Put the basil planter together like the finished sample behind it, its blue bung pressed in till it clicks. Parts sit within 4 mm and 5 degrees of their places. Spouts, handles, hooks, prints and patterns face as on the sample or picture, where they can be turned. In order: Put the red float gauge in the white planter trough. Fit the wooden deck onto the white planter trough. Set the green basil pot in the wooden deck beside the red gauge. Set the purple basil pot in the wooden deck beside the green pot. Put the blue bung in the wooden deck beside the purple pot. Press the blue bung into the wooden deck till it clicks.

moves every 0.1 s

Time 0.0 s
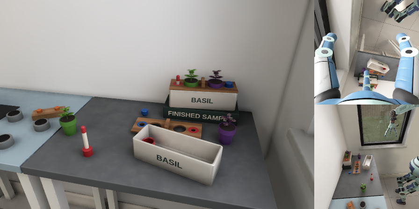C528 R544532278500600500414500550142t500418647i571541647m429541647e465447249

Rt500501500i499500500m501500500
R497501501t500512500i490494500m510494500
R492504502
R484508505t500511499i491495499m509495499
R474513509t500507499i491495499m509495499
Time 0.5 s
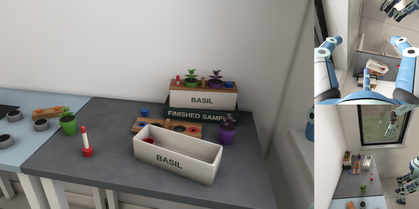C528 R540535281500600500414500550122t500431647i560534647m440534647e464447249

R465517511t500506500i490495500m510495500
R459521513t500505500i490494500m510494500
R457522514t500506500i489494500m511494500
R457522513t500507500i490494500m510494500
R456522513t500508500i490494500m510494500
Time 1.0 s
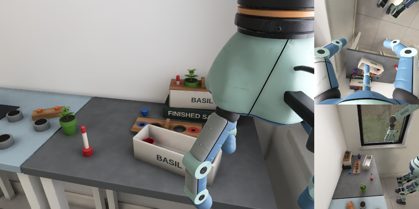C528 R520546295500600499414501550092t500441646i544526647m456526647e457446249

R455523514t500508500i490494500m510494500
R455523514t500508500i490494500m510494500
R456522514t500509500i490494500m510494500
R456522514t500510500i490494500m510494500
R457522514t500512500i490494500m510494500
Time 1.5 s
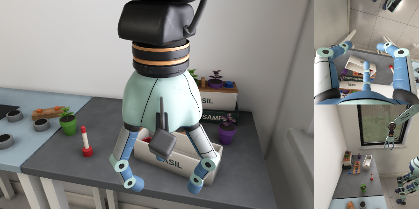C528 R499559310500600499414501550060t500455647i530517647m470517647e456446253

R455523514t500512500i491495500m509495500
R455523514t500512500i495497500m505497500
R456522514t500512500i497498500m503498500
R457522514t500503499i494497498m506497498
R458522514t500513495i480489491m520489491
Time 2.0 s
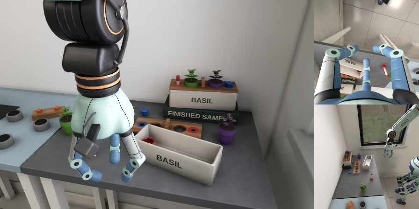C528 R478571324501600499414501550037t500470646i521512646m479512646e456449263

R462520513t500505499i494497498m506497498
R468516510t500515496i486492493m514492493
R474512508t500498503i511506505m489506505
R482509506
R489506504t500493503
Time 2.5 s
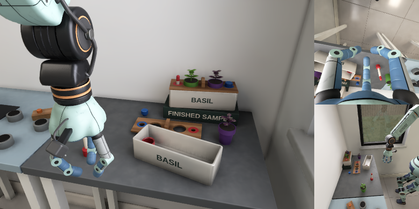C528 R465579333500600499413501550029t500476646i519511646m481511646e455453273

R494503502
R497502501
R498501501
hold
hold
hold
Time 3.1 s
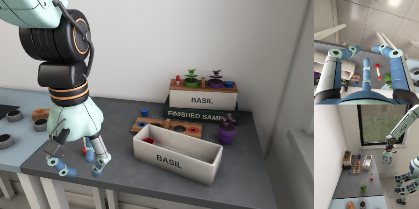C528 R464579334500600500413500550035t500474647i522513647m478513647e454454274

B504501504
B515502513
B529504525
B542507536
R501502503 B551509545
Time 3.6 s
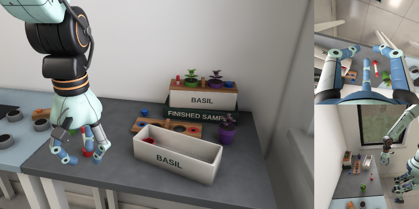C528 R462579345500600500410500544035t500474647i522513647m478513647e456454285

R500501501500500500500 B557510550
B559511552
B556510549
R499500500 B548509543
B538507535
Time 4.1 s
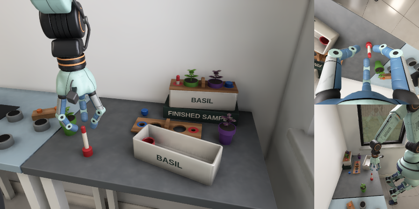C528 R451580377500600500404500527035t500474647i522513647m478513647e456454316

B526505524
B512502511
hold
hold
hold
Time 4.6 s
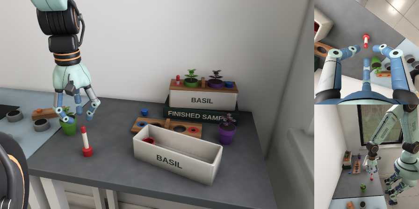C528 R447579382500600500403500522035t500474647i522513647m478513647e455454323

hold
hold
hold
hold
R501506501t500505500i495497500m505497500
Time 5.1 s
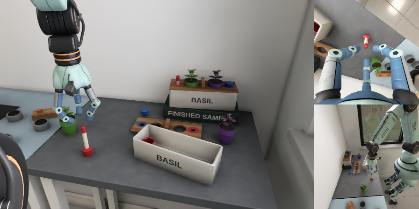C528 R447579383500600500403500523035t500474647i522513647m478513647e455454323

R501513501
R501519502t500505500
R501522502t500502499i496498498m504498498
R501519501t500506498i492495497m508495497
R500513500t500502500i497498499m503498499
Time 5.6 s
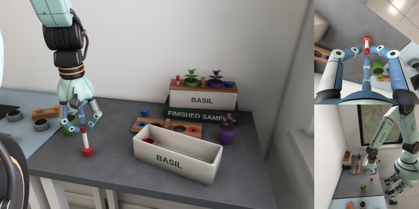C528 R447589383500600500403500522021t500481646i515509645m485509645e454458330

R500507500t500504499i495497498m505497498
R500503500t500502502i499499502m501499502
R500501500t500503501
Rt500503501i499499502m501499502
Rt500505500i496498500m504498500
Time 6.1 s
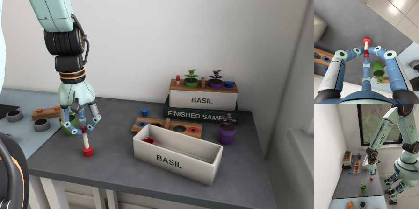C528 R447591383500600500403500522012t500485647i512507647m488507647e454459331

Rt500505500i495498500m505498500
Rt500501499i498499499m502499499
Rt500504497i493496496m507496496
R500500500t500508495i488493492m512493492
R500495500t500511494i486492491m514492491
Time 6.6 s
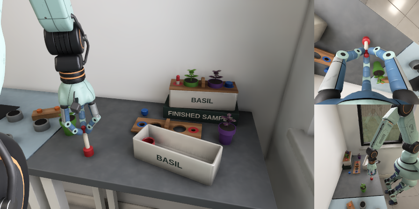C528 R447591383500600500403500522008t500487646i510506646m490506647e454459331

R502487500
R511477500t500510495
R522470501
R533467502
R540467502
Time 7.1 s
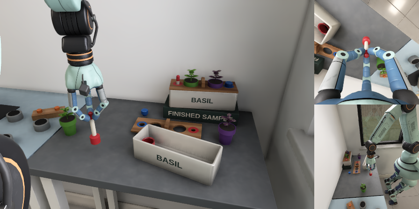C528 R456578384500600500403500522007t500488646i510505646m490505646e458454322

R544469502
R545473502
R549477502
R550484502
R545500503
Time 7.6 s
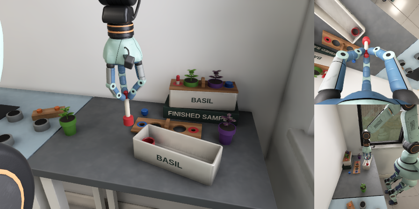C528 R482564385499600500403499523007t500488646i510505646m490505646e464451316

R536517503
R523526502
R511526501
R503520499
R500513499
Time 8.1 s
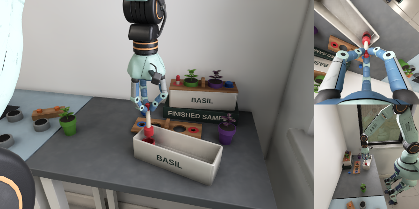C528 R493575386500600500403500522007t500488646i510505646m490505646e470456324

R500507500
R500504500
hold
hold
hold
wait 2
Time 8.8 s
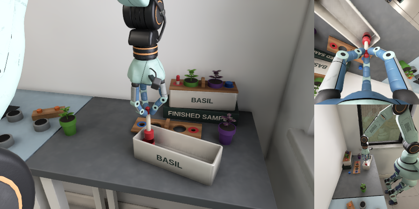C528 R493577386500600500403500523007t500488646i510505646m490505646e470457325

R500504500
R499508499501500501500
R499510499
R500511499500500501500
R500515500
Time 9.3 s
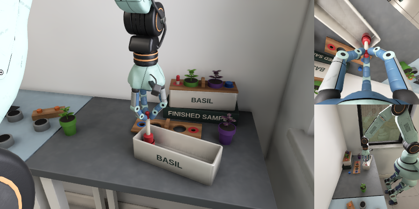C528 R493582385499600501403499523007t500488646i510505646m490505646e471458327

R500518501
R500516501
R500512500
R500507500
R500504499
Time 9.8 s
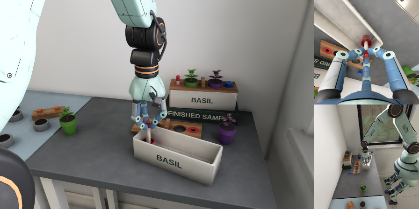C528 R493589385499600501403498522007t500488646i510505646m490505646e473461331

hold
R500500500
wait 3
Rt500505498i494496497m506496497
R500499500t500501500i499500500m501500500
Rt500498500i502501500m498501500
Rt500496500i503502500m497502500
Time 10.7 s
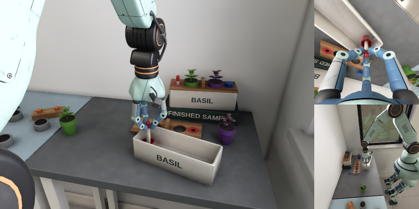C528 R493589385499600501403498523010t500487647i511506647m489506647e473461331

Rt500493499i507504499m493504499
R500499500t500493500i507504500
R500494500t500496500i505503500m495503500
R500488500t500494501i506504501m494504501
R501481503t500493500i507504500m493504500
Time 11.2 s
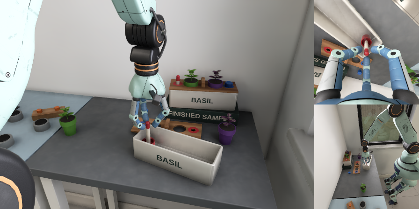C528 R493586385499600501403498523026t500479646i518510646m482510646e472460329

R504478510t500494500m494503500
R511488523
R517501535500499499500
R521512542
R521519543500499499500
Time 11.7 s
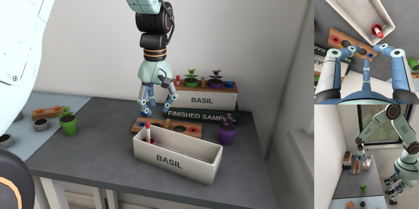C528 R500583399499600500402499522039t500473646i524514646m476513646e475466336

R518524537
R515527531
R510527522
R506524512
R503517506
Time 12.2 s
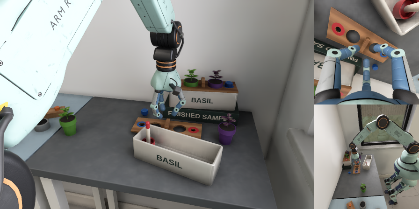C528 R507596414500600500402500521039t500473646i524514646m476513646e481481349

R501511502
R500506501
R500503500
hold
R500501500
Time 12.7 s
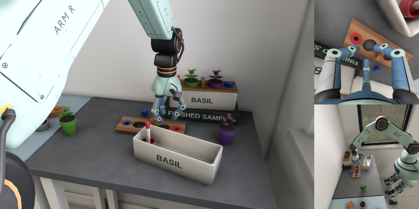C528 R507600414500600500402500521039t500473646i524514646m476513646e482483351

hold
hold
hold
R495500501
R489500501
R480500502
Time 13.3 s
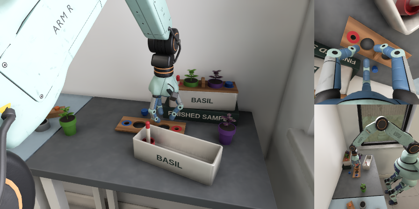C528 R504600415500600501402500521039t500473646i524514646m476513646e480483351

R473501503499499500500
R473503503
R479505503500500500500t500504500i496498500m504498500
R488511502
R496516500
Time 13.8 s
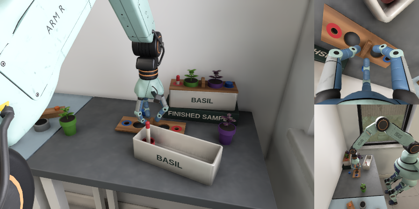C528 R493604416500600500402500521033t500476646i521512646m479512646e475483353

R500514500t500504499i495497498m505497498
R500509500t500504500i497498500m503498500
R500506500t500507500i495497500m505497500
R500503500t500504498i494497498m506497498
Rt500503501i498499501m502499501
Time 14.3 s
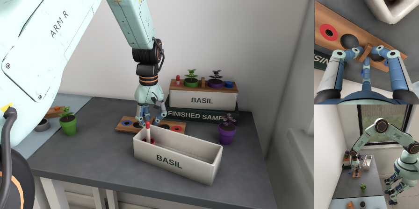C528 R493608416500600500402500521019t500482645i515509645m485509645e476486354

Rt500499501i497498501
R500500500t500497501m497501501
Ri496497500
Rt500505498i496497497m505497497
Rt500513496i488493493m514492494
R500499500t500519492i482490488m521488489
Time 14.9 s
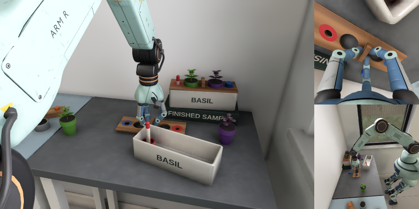C528 R493608416500600500402500521013t500483646i510507645m488508645e476486354

R500494500t500517492i484489489m517489490
R500486500t500518490i489488491m511489492
R500473500500501500500i490488492m509489493
R500460499500503500500t500517491i488489491m512490491
R502451496500507500500
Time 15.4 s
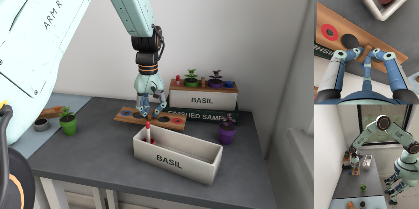C528 R493596416500600500403500523007t500484646i505507643m494507643e474480350

R503449494500513500500
R505454491500521500500
R506464488499528500500
R507476486499532501500
R507487486500533501500
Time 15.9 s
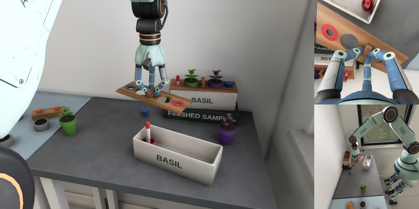C528 R496574411500600500421500561007t500484646i505507643m494507643e473468339

R507493486500533500500
R507495487499533500500
R507495487499532500500
R507496486500532500500
R507495486500533500500
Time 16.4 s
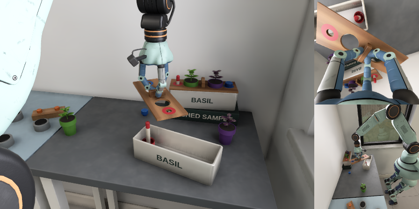C528 R499571403500600500471500596007t500484646i505507643m494507643e474463333

R507495486500533500500
R507496486499533500500
R507495486499533500500
R507495486500533500500
R506495486500533500500
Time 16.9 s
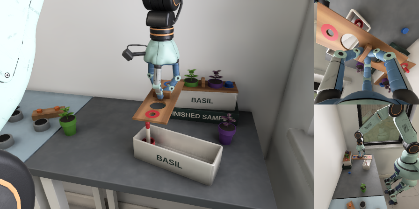C528 R503569395500600500534500594007t500484646i505507643m494507643e474459328

R506495486500532500500
R507496486500532500500
R507496486500532500500
R507495486500533500500
R507495487500532500500
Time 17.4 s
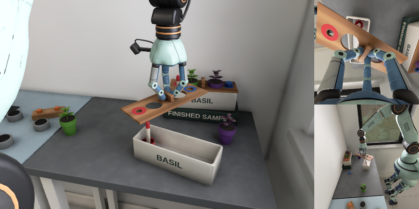C528 R507566388500600500582500557007t500484646i505507643m494507643e474456323

R507495487500532500500
R507495486499533500500
R507496485499533500500
R507498486500532500500
R507500487500532500500
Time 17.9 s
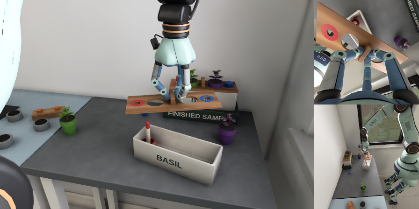C528 R511564380500600500600500498007t500484646i505507643m494507643e474453318

R506506487500531500500
R506514487500529500500
R505522491500522500500
R502526495500513500500
R501521497500506499500
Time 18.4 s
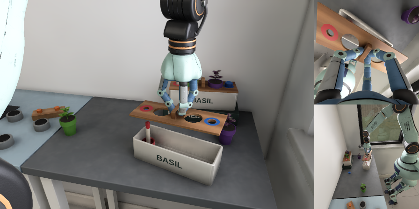C528 R514573375500600500589500454007t500484646i505507643m494507643e476455319

R500514498
R500507500500501500500
R500504500
hold
hold
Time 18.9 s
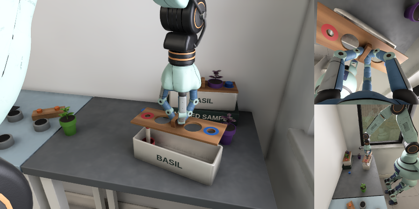C528 R514577374500600500588500452007t500484646i505507643m494507643e477456321

hold
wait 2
R501504500501499502500
R501509500501499503500
R501512500501500503500
R501513501
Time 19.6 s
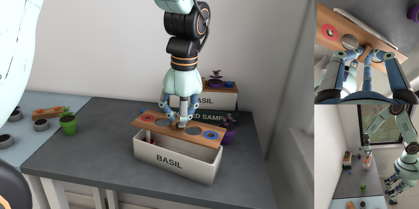C528 R514581374497600501588503453007t500484646i505507643m494507643e479457322

R500514500
R500514500
R500515500
R500515500
R500512500
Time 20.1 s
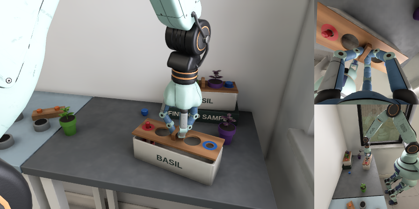C528 R514589374496600501588504453007t500484646i505507643m494507643e482461327

R500509500
R500505500
R500503500
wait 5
Rt500509496i494494496m506495496
Rt500501500i499500500m501500500
Rt500498500i502501500m498501500
